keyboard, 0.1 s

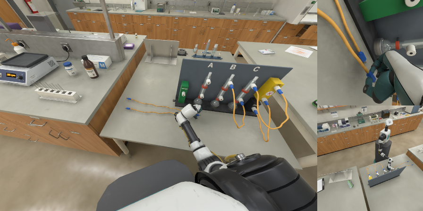R 301 678 468, 55 83 -10, 18 0 98, 3, tips 18 33 106, 18 58 107, 7 44 66, -10 40 59, -21 40 54. Base. Head -19 49. Camera 708, 0 77 64, 100 -1 0

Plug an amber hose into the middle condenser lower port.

> r3 x3 middle 0 0 -1 little 0 0 -1
